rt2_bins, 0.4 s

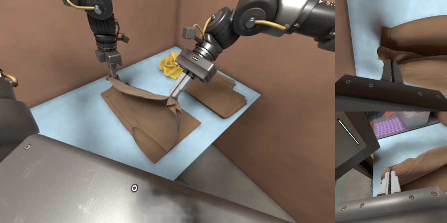R 377 78 1082, -65 43 -63, 55 83 0, 3. L 488 395 1000, -5 18 -98, -54 -83 -12, 4. Base. Head 17 54. Camera 120 22 1350, 56 17 -81, 30 -96 0

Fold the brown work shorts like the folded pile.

0 156 111 100 137 142 128 252 145 117 111 140 139 132 250 128 128 128 128 128
